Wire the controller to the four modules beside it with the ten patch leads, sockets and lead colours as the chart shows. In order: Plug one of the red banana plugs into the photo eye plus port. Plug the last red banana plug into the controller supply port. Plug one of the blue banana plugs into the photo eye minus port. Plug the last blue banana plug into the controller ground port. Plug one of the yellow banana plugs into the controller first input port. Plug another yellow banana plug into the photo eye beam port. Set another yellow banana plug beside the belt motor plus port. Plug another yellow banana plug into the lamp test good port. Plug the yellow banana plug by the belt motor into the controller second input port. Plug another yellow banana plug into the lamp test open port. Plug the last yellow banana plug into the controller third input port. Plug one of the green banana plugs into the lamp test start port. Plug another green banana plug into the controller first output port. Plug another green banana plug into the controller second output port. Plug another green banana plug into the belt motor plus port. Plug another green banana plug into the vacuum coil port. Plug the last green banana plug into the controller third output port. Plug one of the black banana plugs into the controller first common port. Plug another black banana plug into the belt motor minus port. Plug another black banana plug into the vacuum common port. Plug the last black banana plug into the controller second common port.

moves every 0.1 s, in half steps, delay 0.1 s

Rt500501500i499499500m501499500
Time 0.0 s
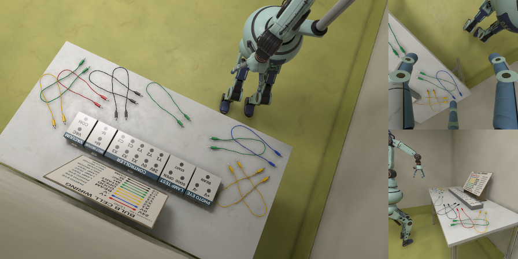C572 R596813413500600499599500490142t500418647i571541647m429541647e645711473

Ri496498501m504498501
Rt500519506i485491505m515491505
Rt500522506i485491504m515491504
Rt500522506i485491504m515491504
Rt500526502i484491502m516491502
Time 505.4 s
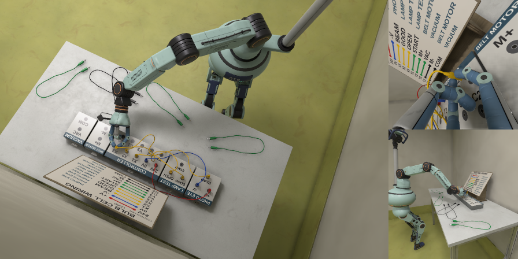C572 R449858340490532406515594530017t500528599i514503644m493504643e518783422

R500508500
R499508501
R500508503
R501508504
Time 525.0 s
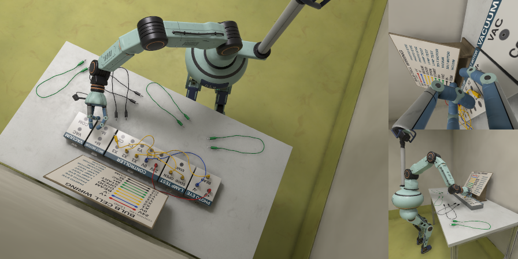C572 R423845359490529405551584520033t500528603i519511647m481511646e487763425

hold
hold
hold
R507500496514494503500
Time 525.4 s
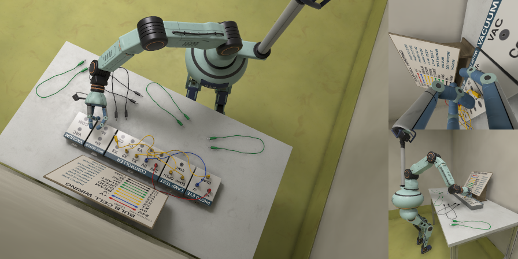C572 R422845358490529405551584520032t500528603i519511647m481511646e487763425

R515500490527486507500
R518500487533484507500
R517500488534484508500
R515500490534484508500
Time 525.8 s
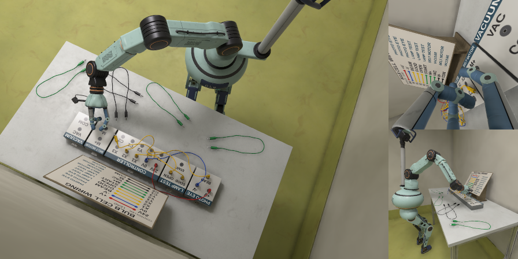C572 R426846356497546411545580540033t500528603i519511647m481511646e490759423

R515498490534484508500
R514498489534484508500
R515500487533484507500
R515500487533484507500
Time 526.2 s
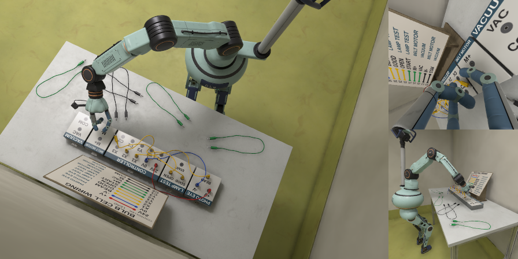C572 R429846354503567426534569564033t500528603i519511647m481511646e495754419

R514500489534484508500
R514500489534484508500
R514500489535484507500
R514500489534484505500
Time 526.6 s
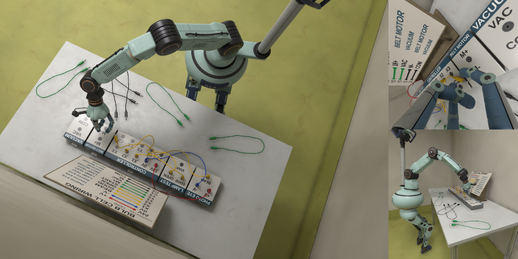C572 R433847352507584446521552583033t500528603i519511647m481511646e499752414

R514502489533484507500
R514502489534484508500
R515502487534484508500
R515502487534484508500
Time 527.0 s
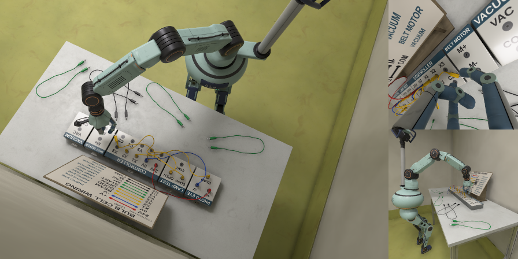C572 R436847351507595469508530595033t500528603i519511647m481511646e502753407

R515502487533484507500
R517502488533484507500
R517504488534484508500
R515504487534484508500
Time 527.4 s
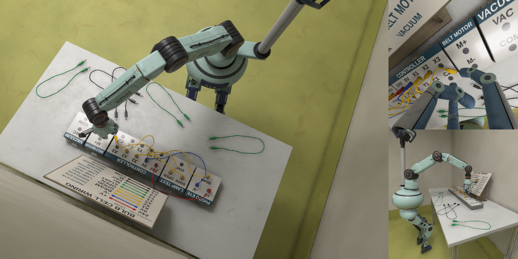C572 R439848349504600495495506600032t500528603i519511647m481511646e504757400

R515504487533486507500
R515504487533486507500
R518506487534484508500
R518508487534484508500
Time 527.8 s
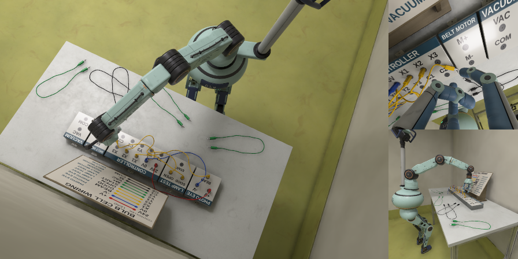C572 R443849347496597523483477596033t500528603i519511647m481511646e508766389

R518508487534484508500
R514514489533484507500
R511520491531484508500
R507530496521490504500
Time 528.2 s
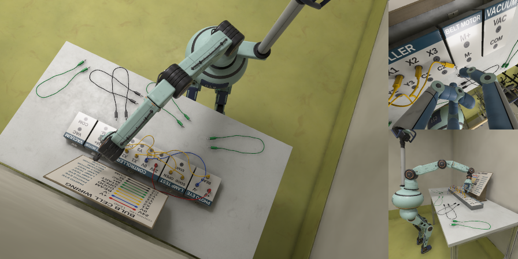C572 R446851345488590542475456586033t500528603i519511647m481511646e510775382

R503538497510496501500
R500528500
hold
hold
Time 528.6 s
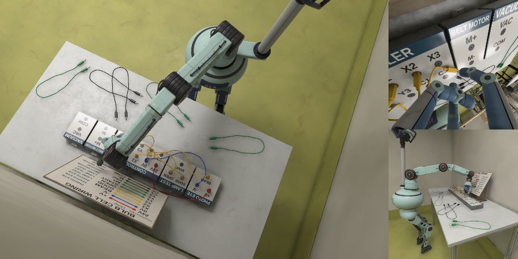C572 R446857345485586548473450582033t500528603i519511647m481511646e510784379

hold
hold
R503520508500498500500
R507540515500496500500
R504542510
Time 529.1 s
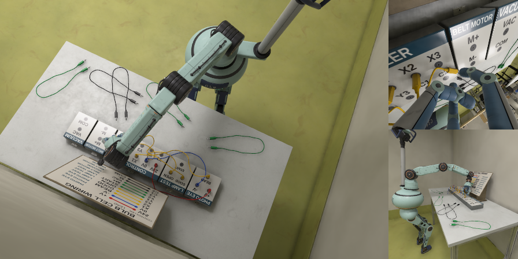C572 R447860346485586548472450582033t500528603i519511647m481511646e510783379

R501534504
R500520500
hold
R500500500
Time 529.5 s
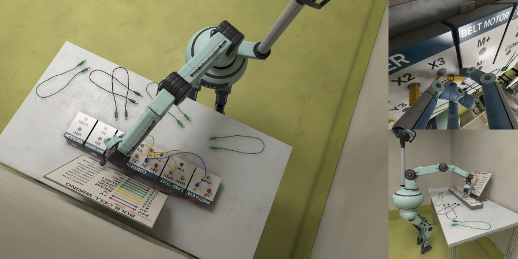C572 R447866347484586548472450582032t500528603i519511647m481511646e510784379

hold
Ri494496501m506497501
Ri487492494m513493494
Ri487492493m513492493
Ri487492493m513492493
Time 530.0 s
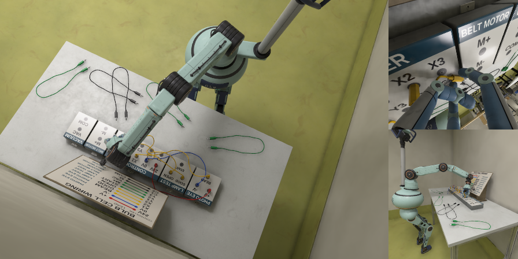C572 R447866347484586548472450582027t500528603i517510648m486508646e510784379

Ri487493493m512493492
Ri486493493m513494492
hold
Rm511497493
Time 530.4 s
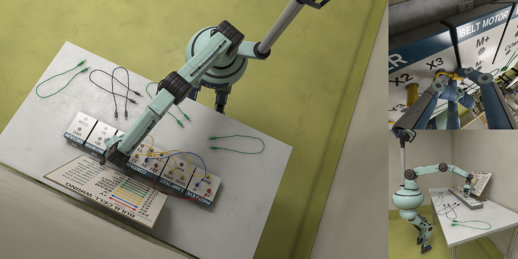C572 R447866347484586548472449582020t500528603i517508647m492503641e510784379

Rt500500497i485494492m510498494
Ri485493492
hold
hold
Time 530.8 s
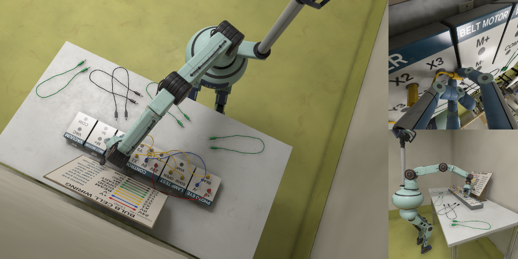C572 R447866347484586548472449582020t500528600i517508647m493502641e510784379

Rm509499495
hold
hold
R503500497
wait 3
Rt500499499i493498500m510496495
Ri486494493m513495491
hold
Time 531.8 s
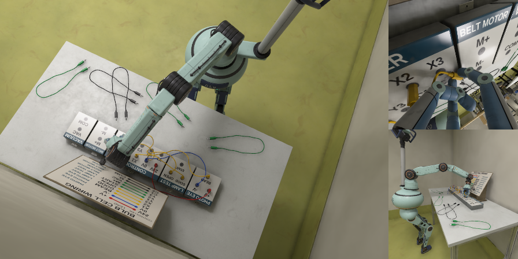C572 R447866347484586548472450582019t500527599i517508648m494501641e510783379

Ri485493492m511496492
Rt500501501m511497493
Rm510498494
Rt500501502
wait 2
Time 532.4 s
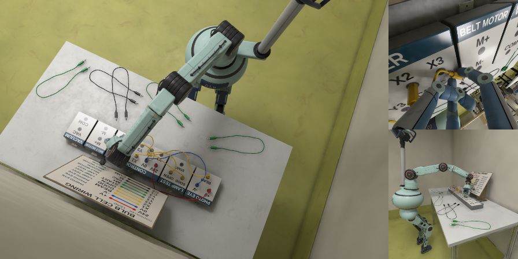C572 R447866347484586548472449582019t500528601i518508648m494500640e510783379

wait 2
R501486496
R501470496
R501458499
R499452501
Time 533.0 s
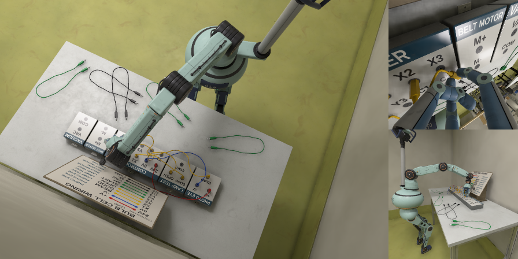C572 R447862346484586548472450582019t500528601i516506647m494498639e511782379

R497448500
R500454500
R501472499
R500490500
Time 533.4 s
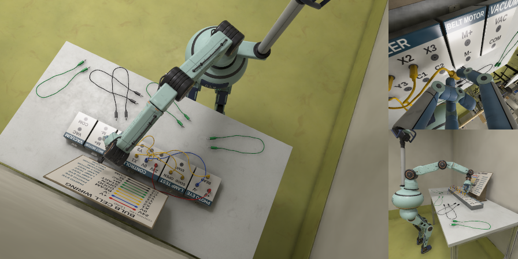C572 R447852347484587548472450582019t500528601i515507646m494497639e512776380

hold
hold
hold
hold
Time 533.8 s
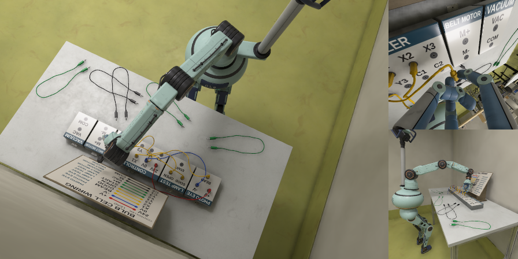C572 R447851347484586548472450582018t500528601i513509646m495495638e512776381

hold
R503500500
hold
hold
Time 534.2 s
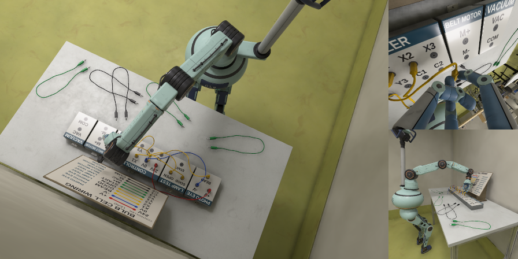C572 R447851347485586548472450582018t500528601i512510646m498493636e512775381

hold
Ri494493499m496502504
Rt500499498i492491497m495503505
Rm494504506
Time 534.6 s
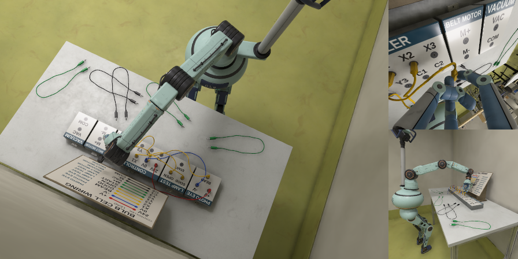C572 R447851347484586548472450582018t500528601i511509646m495492638e512775381

Rm497507505
Ri494494497m503508502
Ri494495497m510506497
Rt500500501i494495497m515503494
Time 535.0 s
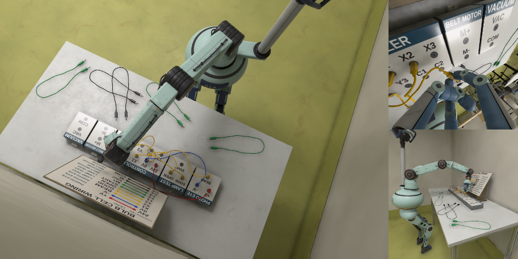C572 R447851347484586548472450582016t500527599i508503645m488498644e512775381

hold
hold
R500524500t500501502i491498496m504491494
R500548500t500501501i490497496m503486493
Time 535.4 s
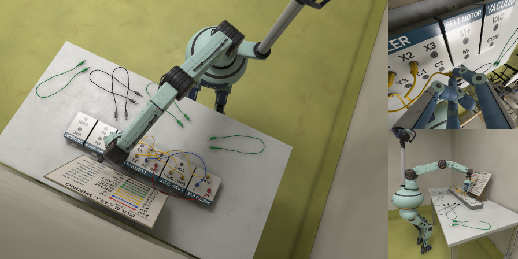C572 R447851347484586548472450582015t500527600i512499646m493503643e512775381

R500554500t500500498i491496496m505485491
R500548500i493495497m508488490
R500538500i497496498m505500498
R500528500m502510505
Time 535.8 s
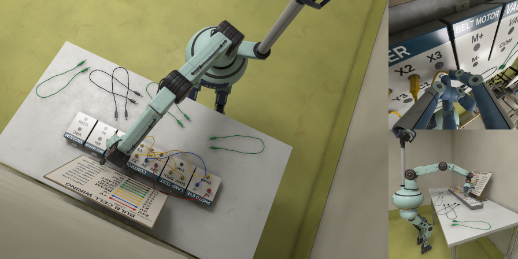C572 R447862347485586548472449582017t500528599i504494643m497485633e511781379

R500516500t500500501
Rm500511506
Rt500500502m501511505
hold
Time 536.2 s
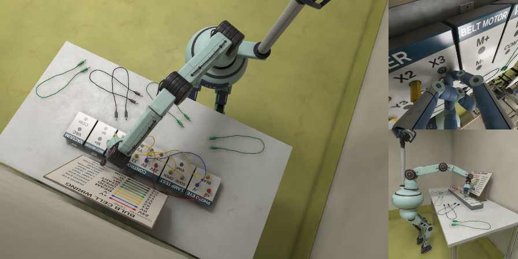C572 R448865346484586548472450582013t500528600i505499645m499490637e511783379

Rt500501502i503504501m499510505
Ri505506500m494512505
Rt500500498i505506500
Ri506505499m492508503
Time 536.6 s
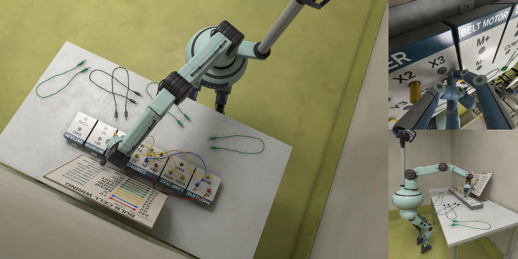C572 R447865347485586548472450582013t500529602i510504646m496500641e511783379

Rt500499498i507505500m491507503
Ri508505501m490506504
Rm490506503
Rt500500501
